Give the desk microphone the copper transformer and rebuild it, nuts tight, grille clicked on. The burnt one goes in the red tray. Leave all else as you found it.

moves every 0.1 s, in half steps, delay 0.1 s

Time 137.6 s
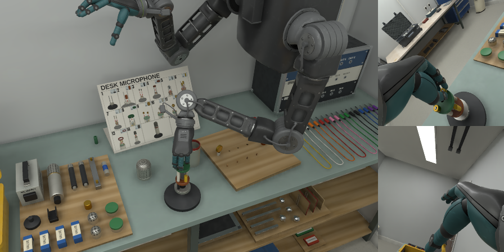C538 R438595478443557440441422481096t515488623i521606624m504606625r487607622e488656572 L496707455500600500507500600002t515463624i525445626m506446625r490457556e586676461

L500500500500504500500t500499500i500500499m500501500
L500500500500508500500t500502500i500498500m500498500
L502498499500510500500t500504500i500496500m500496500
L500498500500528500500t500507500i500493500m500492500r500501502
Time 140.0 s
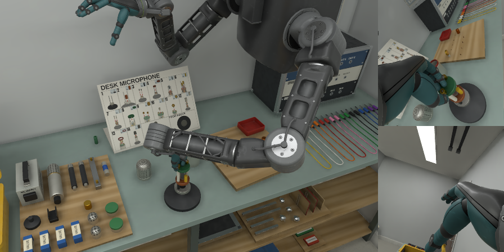C538 R439595478443557440441421481096t515488623i521606624m504606625r487607622e488656572 L495706454499600500449500414017t515469625i524437626m506437625r490460566e564642404

L496500501499594498500
L499502503499564498500
L503502501497532499500
L500502500497512499500
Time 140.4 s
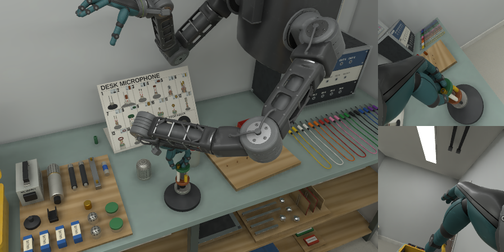C538 R439595478443557440441422481096t515488623i521606624m504606625r487607622e488656572 L495706454500600501410500455017t515469625i524437626m506437625r490460566e550639411

hold
L500500500500500500500m501500500
hold
hold
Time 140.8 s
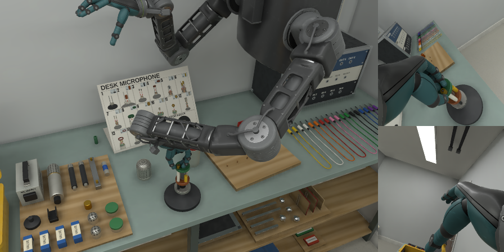C538 R439595478443557440441422481096t515488623i521606624m504606625r487607622e488656572 L495707454500600500409500458017t515469625i524437626m506437625r490460566e548639412

Lt500494500i500506500m500505500
hold
Li500506500m500505500
Lt500499500i500506500m500505500
L500500500i500506500m500505500
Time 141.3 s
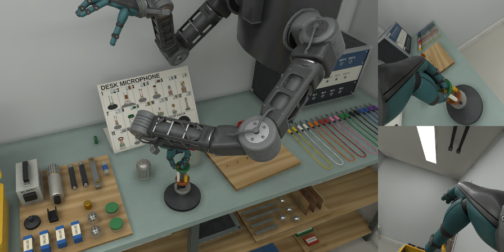C538 R438595478443557440441422481096t515488623i521606624m504606625r487607622e488656572 L495707454500600500409500457008t515465625i524442626m507442625r490460566e549639412

Li499502499m500505500
Lt500497499i499504499m500501500
Lt501492498i499505498m500501499r500500499
Lt501489497i499507498m499503498r500500497
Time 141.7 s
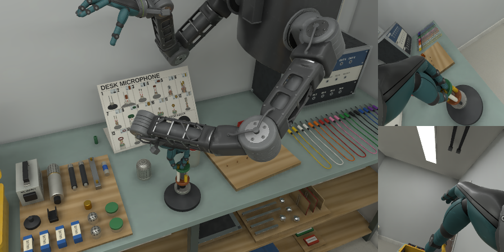C538 R439595478443557440441422481096t515488623i521606624m504606625r487607622e488656572 L495706454500600500409500458006t515466625i524445626m507446626r490460566e549639412

hold
L500500500500488500500r500500497
L500500500500450500500r500500497
L500500500500414500500i498507497m500503498
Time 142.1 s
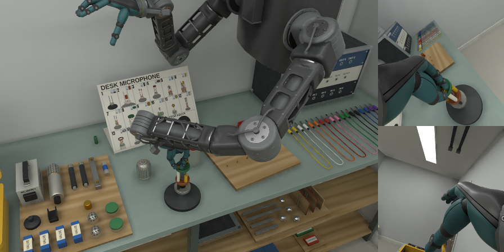C538 R438595478443557440441422481096t515488623i521606624m504606625r487607622e488656572 L495706454500600500412500452003t515464625i525445626m506446625r490460562e551640410

L501500497500394500500r500500497e576512458
L499500498501390502500t502490497m500504498r500499497
L499498498501390502500t503488496i498506498
L500500500503392501500i497507498m500505498r500499498
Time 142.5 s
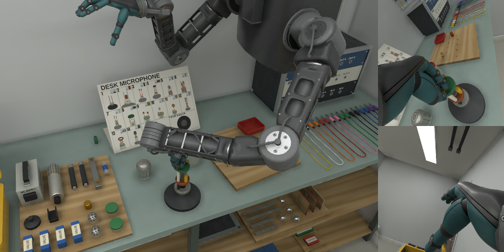C538 R439595478443557440441422481096t515488623i521606624m504606625r487607622e488656572 L495707454500600499458500409002t513463624i525446626m506446625r490460559e563642404

L500500500503392501500r500499498
L502500499501392502500t504489496
L503500501500394500500i498508497r500499499
L501500502502396499500e583524509
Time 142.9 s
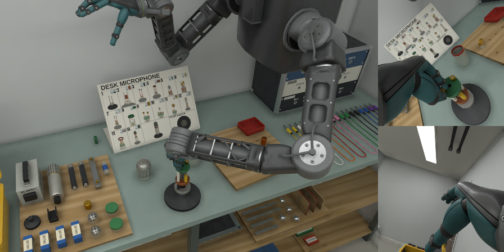C538 R439595478443557440441422481096t515488623i521606624m504606625r487607622e488656572 L495707453500600500532500405002t514463624i524446626m506446625r490458557e581642398

L501500502503398501500e585558542
L501500502501398502500e577570560
L501500502500396500500
L501500502500392500500
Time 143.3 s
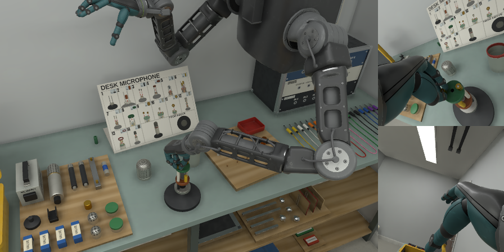C538 R439595478444557440441422481096t515488623i521606624m504606625r487607622e488656572 L495707454500600501586500449002t514463624i524447626m506446625r490458556e597651404

L501500502500390500500
L501498502498388501500
L501498502499388498500
L501498502499388498500
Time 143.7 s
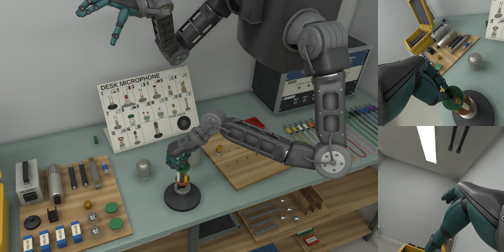C538 R439595478443557440441422481096t515488623i521606624m504606625r487607622e488656572 L496707454499600501598500522002t514463624i524446626m506446625r490458556e604665423

L501500502499390498500
L501500502499390498500e438532612
L499500503499390498500
L499498503499394498500e421510597
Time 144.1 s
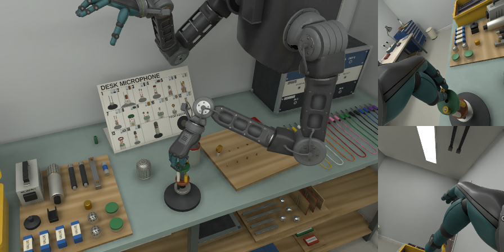C538 R439595478443557440441422481096t515488623i521606624m504606625r487607622e488656572 L496707454499600501555500583002t514463624i525446626m506446625r490458556e596675448

L499498503499428498500
Lt505488497r500499499
hold
Lt504492498i498506498m500503498
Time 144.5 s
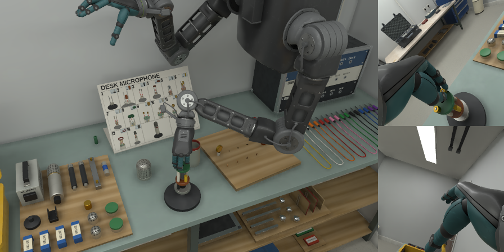C538 R439595478443557440441422481096t515488623i521606624m504606625r487607622e488656572 L496707454499600500507500600002t514464624i524447626m506446625r490457556e586676461

hold
Lt502495499i499503499m500502499
L500498500500504500500t500499500i500501500m500501500
L500498500500506500500t500502500i500498500m500498500
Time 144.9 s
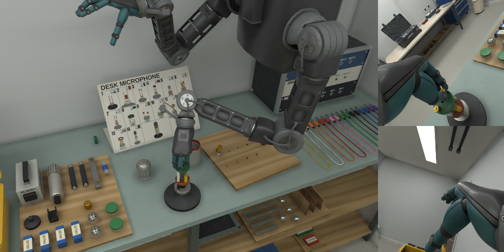C538 R439595478443557440441422481096t515488623i521606624m504606625r487607622e488656572 L496707455500600500508500600003t515464625i524446626m506446625r490457555e586676461

L500498500500508500500t500504500i500496500m500496500
L500498500500528500500t501507500i500489500m500492500r500501502
L500498500500568500500t501505500i499491499m500492500r500502506
L503500497499600498500t501502499i499495499m500495500r500503507e568488397
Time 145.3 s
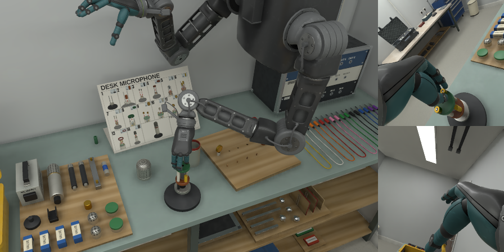C538 R438595478443557440441421481096t515488623i521606624m504606625r487607622e488656572 L496706455499600500517500599012t514468625i525441626m506441625r490457556e587676459

L503500497500614500500t500499499i499500499m500499500r500502507
L501498497500616500500t500499500r500501505
L500498500500616500500i500501500e545444365
L500500500500616500500r500500502
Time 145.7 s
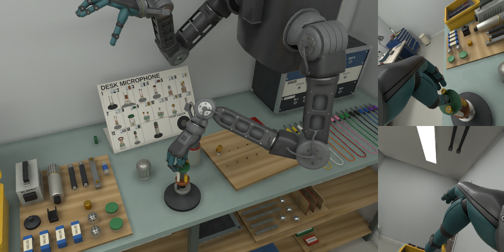C538 R439595478443557440441422481096t515488623i521606624m504606625r487607622e488656572 L496706454500600500579500562018t515470624i523437625m506437625r490460564e600672437

L499500498500616500500
L498500501503614501500
L497498499503608501500
L499498496502602499500
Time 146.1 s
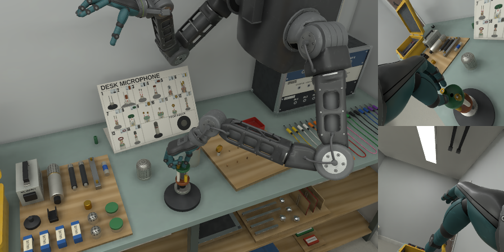C538 R439595478443557440441421481096t515488623i521606624m504606625r487607622e488656572 L496706454500600499597500477018t515470625i524437625m506437625r490460566e600654407

L497500497502602499500
L497500499504602499500e429444454
L497498499502604499500e417452468
L496498495502606499500
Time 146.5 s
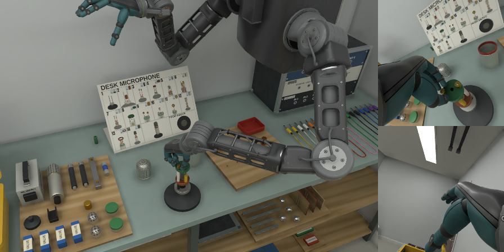C538 R439595478443557440441421481096t515488623i521606624m504606625r487607622e488656572 L496706454500600499559500419018t515470625i524437625m506437625r490460566e587643398

L496498500502612499500
L497498503502614499500
L499498503500616500500
L499500503499616498500
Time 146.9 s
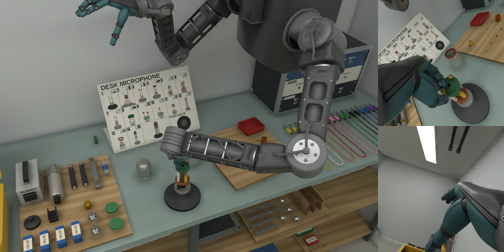C538 R439595478443557440441421481096t515488623i521606624m504606625r487607622e488656572 L495706453499600500496500400018t515470625i524437625m506437625r490460566e573642400

L499500503499616498500e398484541
L499498503499616498500
L498498501497594499500
L499502503497564499500
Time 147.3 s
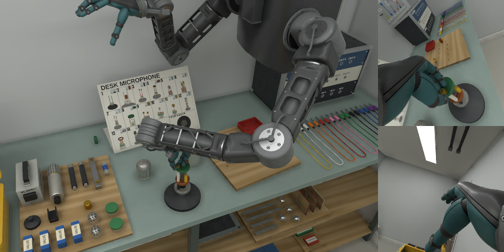C538 R438595478443557440441421481096t515488623i521606624m504606625r487607622e488656572 L495706454499600501426500433018t515470625i524437625m506437625r490460566e555640408

L500504500497532499500
L500502500499514498500
hold
hold
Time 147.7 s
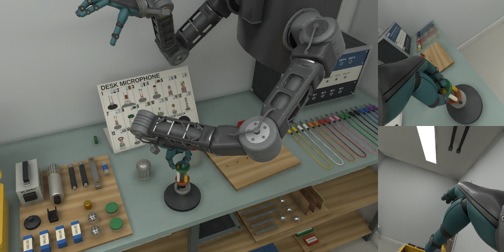C538 R439595478443557440441422481096t515488623i521606624m504606625r487607622e488656572 L495706454500600500409500459018t515470625i524437625m506437625r490460566e549639412

hold
Lt500494500i500505500m500505500
hold
Lt500494500i500505500m500505500
Lt500495500i500505500m500505500
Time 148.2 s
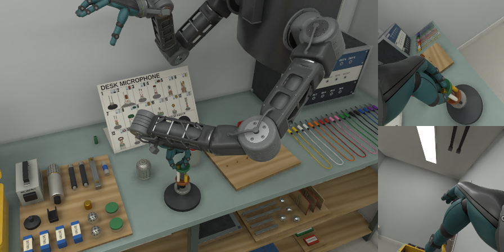C538 R439595478443557440441422481096t515488623i521606624m504606625r487607622e488656572 L495706454500600500409500459010t515466625i524440625m506441625r490460566e548639412

Lt500499500i500505500m500505500
Li500501500m500505500
Lt500494498i499502499m500501499
Lt501489496i499504498m500501498r500500498
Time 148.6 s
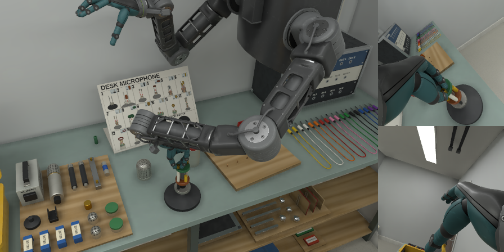C538 R439595478443557440441422481096t515488623i521606624m504606625r487607622e488656572 L495706454500600500409500459006t515465625i524443626m507446626r490460566e548639412

Lt501487496i499505498m499502498r500500497
Lt501490497
L502500499500486500500r500500497
L502500499500448500500m500503499r500500497
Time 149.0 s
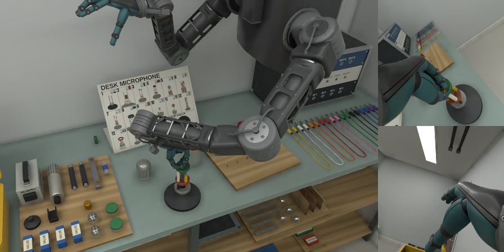C538 R438595478443557440441422481096t515488623i521606624m504606625r487607622e488656572 L495706454500600500409500458004t515463624i524443626m506445625r490460563e548639412

L502500499500412500500m500502499
L502500499500394500500i499505498r500500497e576512458
L502500499500392500500t502490497i499505498m500503498
L502498499501390502500t503488496i499506498m500504498r500499497
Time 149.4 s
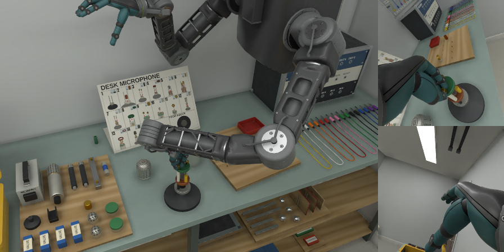C538 R439595478443557440441422481096t515488623i521606624m504606625r487607622e488656572 L495706454500600499448499414003t514463624i524444625m506445625r490460560e558641407

L503498501503390501500
L503498501503390501500i498506498r500499498
L503500501501390502500r500499499
L501500502501392502500m500505498
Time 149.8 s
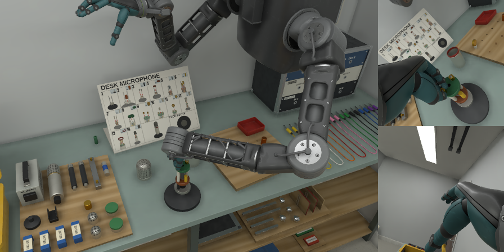C538 R439595478443557440441422481096t515488623i521606624m504606625r487607622e488656572 L495706453501600499522499402002t514462624i524444625m506445625r490459557e577643399

L501498504501396502500r500499499e583524511
L500498504501398502500e586560544
L501500504501398502500e577570560
L501498502501396502500
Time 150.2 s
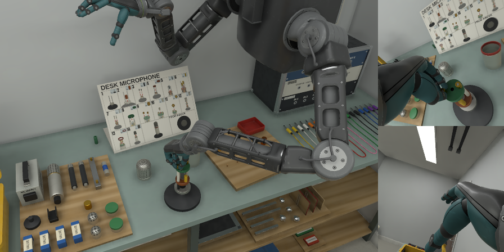C538 R439595478444557440441422481096t515488623i521606624m504606625r487607622e488656572 L495706453501600499581499442003t514462624i524444625m506446625r490458556e594647401

L501498502501392502500
L499498503499390503500
L499498503499388503500
L499498503501388502500
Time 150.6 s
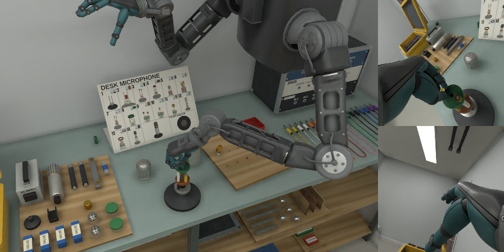C538 R439595478444557440441422481096t515488623i521606624m504606625r487607622e488656572 L496707454500600500599500512003t514462624i524444625m506445625r490458556e603661417

L500498500500388500500
L498498501500390500500
L498498501497390499500e437534614
L498498501497390499500
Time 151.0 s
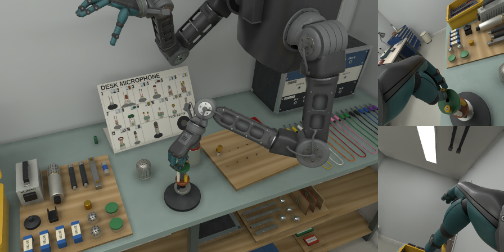C538 R439595478443557440441422481096t515488623i521606624m504606625r487607622e488656572 L496707454500600501563499578003t514462624i524444625m506446625r490458556e599674443

L498498501499394498500e423510594
L499498503500428500500
hold
hold
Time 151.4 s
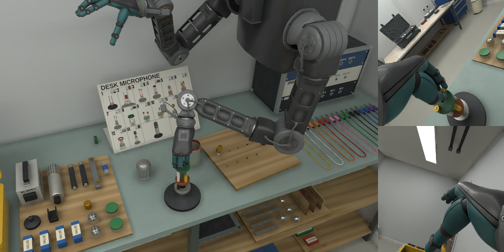C538 R438595478443557440441421481096t515488623i521606624m504606625r487607622e488656572 L496706455500600500507500600003t514463624i524444625m506446625r490458556e586676461

L500498500499500498500
hold
Lt504488496m500503498r500499500
L500500500500502500500t502493498i499504499m500502499
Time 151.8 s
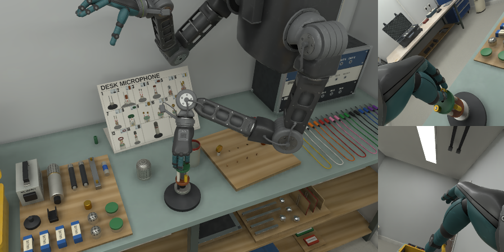C538 R438595478443557440441422481096t515488623i521606624m504606625r487607622e488656572 L496706455500600500506500600003t514463624i524444625m506446625r490458556e585676462

L499498498500506500500t500499500i500501500m500501500r500501500
L499498498500508500500t500502500i500498500m500498500r500501500
L502498499500508500500t500504500i500496500m500496500
L502498499500528500500t500505500i500494500m500493500r500500502
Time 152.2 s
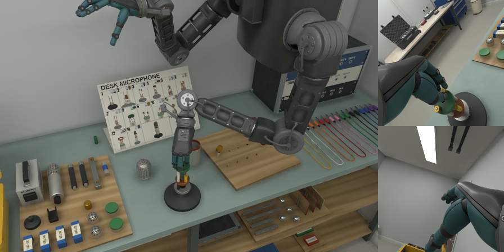C538 R439595478443557440441422481096t515488623i521606624m504606625r487607622e488656572 L496706455500600500510500599006t514465625i524443626m506444625r490458556e586676461

L501498497500568500500t500505500i500494500m500493501r500501505
L502498495500600500500t500503500i500497500r500501505e568488397
L503500497500614500500m500498500r500501506
L500500500500616500500r500501505
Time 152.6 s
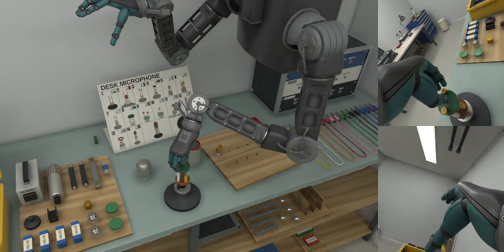C538 R439595478443557440441422481096t515488623i521606624m504606625r487607622e488656572 L496706454501600500557500582018t514470625i524437626m506437626r490459561e594676450

L500500500500616500500r500501504e545444367
L499498498500616500500
L499498496502616499500r500500501
L498498501503614501500r500500501
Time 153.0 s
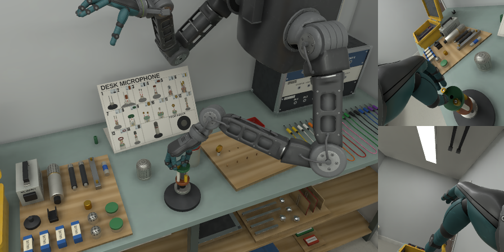C538 R439595478443557440441422481096t515488623i521606624m504606625r487607622e488656572 L496706454501600498599500516018t515470625i524437626m506437625r490460565e603666424

L497498499503608501500
L499500496502602499500
L497500497502600499500
L496500500504600499500
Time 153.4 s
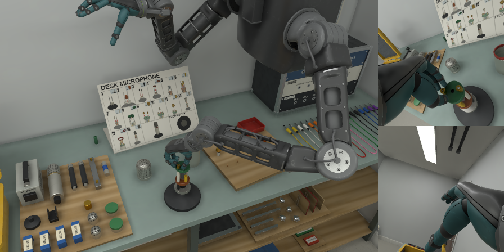C538 R439595478443557440441421481096t515488623i521606624m504606625r487607622e488656572 L496706453500600498584499445018t515470625i524437626m506437625r490460566e598651404

L496498500502606499500
L496498501502612499500
L496498501502616499500
L497498503501616497500
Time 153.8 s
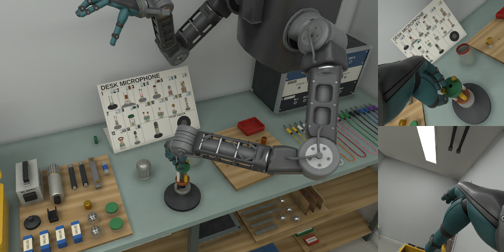C538 R439595478443557440441421481096t515488623i521606624m504606625r487607622e488656572 L495706453499600499525499403018t515470625i524437626m506437625r490460566e584646400

L499498503501616497500
L499500503499616498500
L499500503499616498500
L499500503499614498500
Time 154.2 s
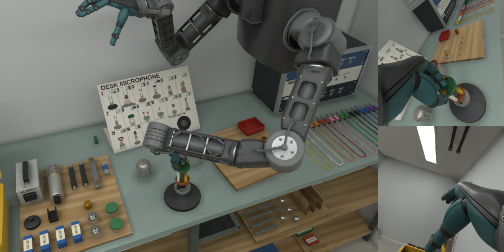C538 R439595478443557440441421481096t515488623i521606624m504606625r487607622e488656572 L495706454499600500439499421018t515470625i524437626m506437625r490460566e560644408

L499500503499592498500e430478529
L501502502497560499500e451472512
L500502500497530499500
L500500500
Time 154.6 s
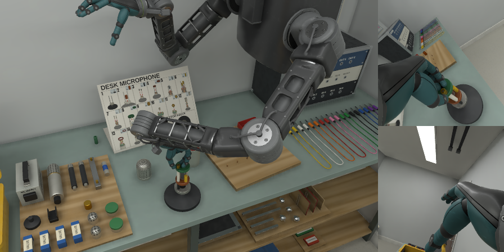C538 R439595478443557440441421481096t515488623i521606624m504606625r487607622e488656572 L495706454499600500410499456018t515470625i524437626m506437625r490460566e550641412

hold
hold
Lt500496500i500504500m500503500
Lt500494500i500506500m500505500
Li500506500
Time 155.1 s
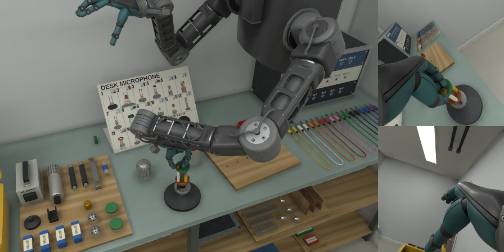C538 R439595478443557440441422481096t515488623i521606624m504606625r487607622e488656572 L495706454500600500409500458014t515468625i524439626m506438625r490460566e549640412

Lt500495500i500506500m500505500
Lt501500500i500506500m500505500
Li499502499m500505500
Lt500500499i499501499m500505500
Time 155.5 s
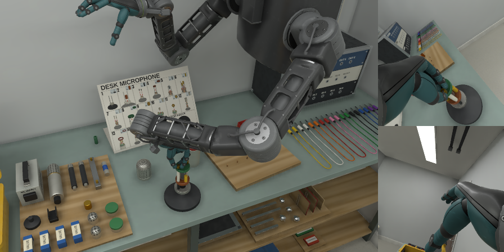C538 R439595478443557440441422481096t515488623i521606624m504606625r487607622e488656572 L495706454500600500409500458006t515465625i525444626m506444625r490460566e549640412

Lt500495499i499504499m500500499
Lt500490498i499507499m500501499r500500499
Lt501489497i499508498m500502498r500500497
L500500500500498500500m500504498
